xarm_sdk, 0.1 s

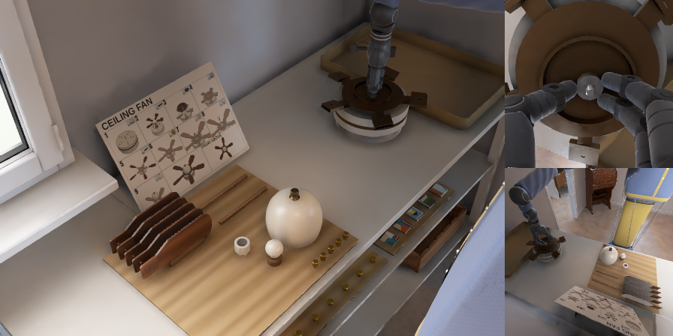R 800 -694 940, 2 -2 -100, 51 -86 3, 28, tips 0 -27 175, 15 25 177, -15 23 177. Base. Camera -21 677 1996, 53 -53 -66, -72 -69 -3
arm.set_servo_cartesian([800.4, -694.0, 939.9, 178.2, -0.3, 30.5])
arm.set_gripper_position(156)
arm.move_thumb(0.0, -26.6, 175.3)
arm.move_index(15.2, 24.9, 176.7)
arm.move_middle(-15.2, 22.8, 177.2)
base.move(0.0, 0.0, 0.0)

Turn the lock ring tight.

arm.set_servo_cartesian([801.1, -693.0, 955.1, 178.0, -0.3, 30.7])
arm.set_gripper_position(159)
arm.move_thumb(0.0, -28.2, 175.9)
arm.move_index(15.2, 25.2, 176.6)
arm.move_middle(-15.2, 21.9, 177.7)
